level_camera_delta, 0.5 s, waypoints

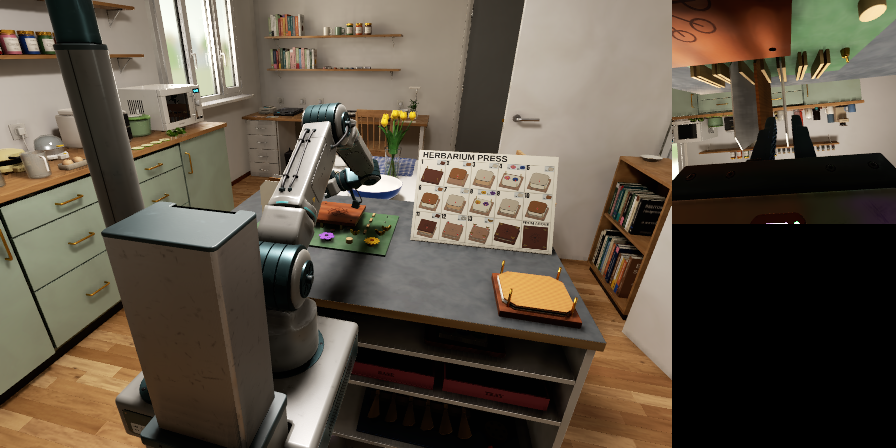R -93 437 1201, -87 42 26, -28 -1 -96, 18. Base. Camera 560, 0 42 91, 100 1 0

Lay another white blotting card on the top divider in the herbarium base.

R470507508501500499500 B500500500
